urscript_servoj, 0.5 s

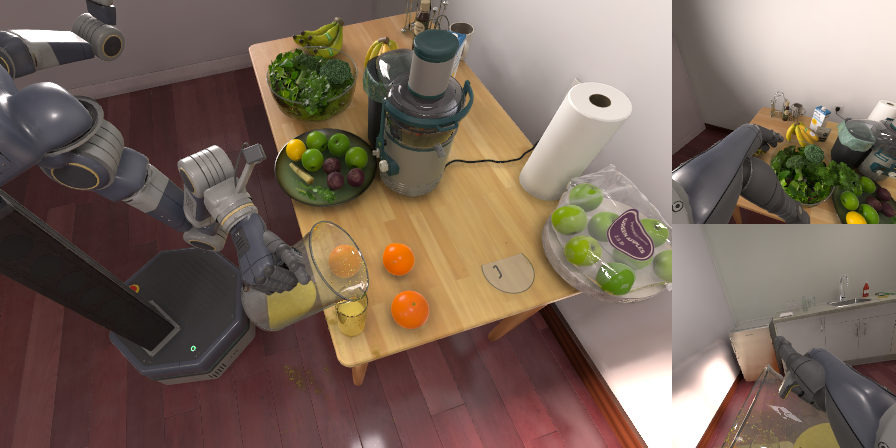R joints 45 26 21 129 140 85 -116, 165 -627 293, 33 -71 -62, -80 -56 22, 0, tips 65 96 79, 22 43 62, 5 46 59, -12 43 56, -29 46 55. L joints 13 74 -18 75 54 -91 39, 614 60 400, -3 -69 -73, -100 8 -4, 96, tips 15 12 123, 21 -106 124, 4 -106 125, -13 -107 122, -28 -104 102. Torso joints 517. Camera 17 -818 824, 40 35 -85, 62 -79 -4
servoj([0.7912, 0.4583, 0.3612, 2.2589, 2.4457, 1.4915, -2.0259]) # right
rq_move(255) # right
set_thumb([0.065, 0.096, 0.079]) # right
set_index([0.022, 0.043, 0.062]) # right
set_middle([0.005, 0.046, 0.059]) # right
set_ring([-0.012, 0.043, 0.056]) # right
set_little([-0.029, 0.046, 0.055]) # right
servoj([0.2354, 1.2837, -0.3167, 1.3138, 0.9450, -1.5897, 0.6851]) # left
rq_move(0) # left
set_thumb([0.015, 0.012, 0.123]) # left
set_index([0.021, -0.106, 0.124]) # left
set_middle([0.004, -0.106, 0.125]) # left
set_ring([-0.013, -0.107, 0.122]) # left
set_little([-0.028, -0.104, 0.102]) # left
set_torso([0.517])

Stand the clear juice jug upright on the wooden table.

servoj([0.6891, 0.6652, 0.2871, 2.0844, 2.3427, 1.4255, -1.8205]) # right
set_thumb([0.064, 0.096, 0.080]) # right
set_index([0.023, 0.045, 0.060]) # right
set_middle([0.005, 0.048, 0.057]) # right
set_ring([-0.012, 0.046, 0.054]) # right
set_little([-0.030, 0.047, 0.054]) # right
servoj([0.2361, 1.2831, -0.3162, 1.3155, 0.9456, -1.5907, 0.6853]) # left
